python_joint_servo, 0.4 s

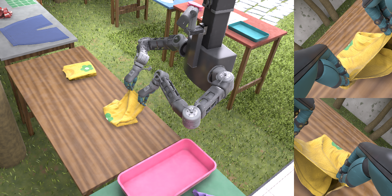R joints 44 58 -49 134 46 -82 50, 447 -173 146, -3 0 -100, 97 25 -3, 0, tips 12 43 123, 21 46 124, 3 50 127, -13 47 121. L joints 74 26 -84 123 43 -94 83, 428 -15 144, -3 1 -100, -99 15 3, 0, tips 16 -40 125, 21 -51 126, 9 -53 126, -12 -47 122. Torso joints 292. Base. Camera 1093 1227 1335, -37 -68 -63, -90 44 6
right.servo_j([0.766, 1.018, -0.857, 2.347, 0.810, -1.425, 0.866])
right.gripper.move(0.000)
right.move_thumb(0.012, 0.043, 0.123)
right.move_index(0.021, 0.046, 0.124)
right.move_middle(0.003, 0.050, 0.127)
right.move_ring(-0.013, 0.047, 0.121)
left.servo_j([1.299, 0.458, -1.461, 2.145, 0.746, -1.640, 1.445])
left.gripper.move(0.000)
left.move_thumb(0.016, -0.040, 0.125)
left.move_index(0.021, -0.051, 0.126)
left.move_middle(0.009, -0.053, 0.126)
left.move_ring(-0.012, -0.047, 0.122)
torso.move(0.292)
base.move(0.000, 0.000, 0.000)

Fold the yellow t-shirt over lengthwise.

right.servo_j([0.846, 0.948, -0.844, 2.252, 0.869, -1.482, 0.805])
right.move_thumb(0.022, 0.083, 0.099)
right.move_index(0.017, 0.023, 0.111)
right.move_middle(0.006, 0.034, 0.118)
left.servo_j([1.330, 0.452, -1.408, 2.065, 0.812, -1.616, 1.358])
left.move_thumb(0.022, -0.084, 0.098)
left.move_index(0.018, -0.024, 0.111)
left.move_middle(0.005, -0.039, 0.118)
left.move_ring(-0.012, -0.048, 0.122)
